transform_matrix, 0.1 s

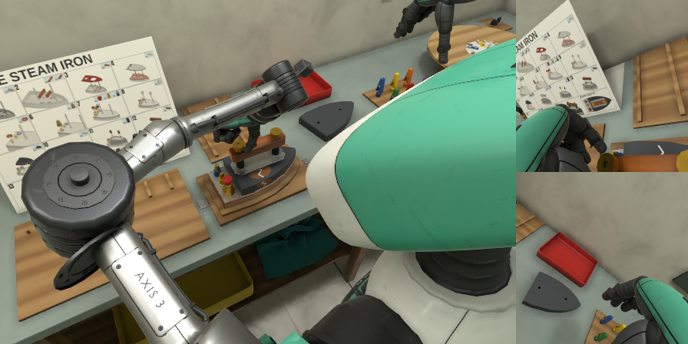R 381 -416 303, 0 0 -100, 98 -20 0, 96, tips 15 -12 123, 21 106 124, 4 106 125, -13 107 122, -28 104 102. L 518 -52 152, 4 2 -100, -95 -29 -5, 18, tips 14 -24 124, 15 -70 125, 7 -44 74, -10 -40 66, -22 -39 59. Base. Camera 73 240 655, 53 -40 -75, -63 -78 -2
right matrix: 0.204 0.979 0.001 0.381 0.979 -0.204 0.000 -0.416 0.000 0.001 -1.000 0.303; gripper: 0.096; thumb: 0.015 -0.012 0.123; index: 0.021 0.106 0.124; middle: 0.004 0.106 0.125; ring: -0.013 0.107 0.122; little: -0.028 0.104 0.102
left matrix: 0.295 -0.954 0.044 0.518 -0.955 -0.294 0.020 -0.052 -0.006 -0.048 -0.999 0.152; gripper: 0.018; thumb: 0.014 -0.024 0.124; index: 0.015 -0.070 0.125; middle: 0.007 -0.044 0.074; ring: -0.010 -0.040 0.066; little: -0.022 -0.039 0.059
base: 0.000 0.000 0.000

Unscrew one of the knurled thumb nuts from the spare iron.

right matrix: 0.205 0.979 0.000 0.382 0.979 -0.205 -0.001 -0.416 -0.001 0.001 -1.000 0.303
left matrix: -0.222 -0.974 0.050 0.519 -0.975 0.222 -0.017 -0.052 0.005 -0.053 -0.999 0.151; thumb: 0.015 -0.024 0.124; index: 0.014 -0.070 0.125; little: -0.021 -0.040 0.059
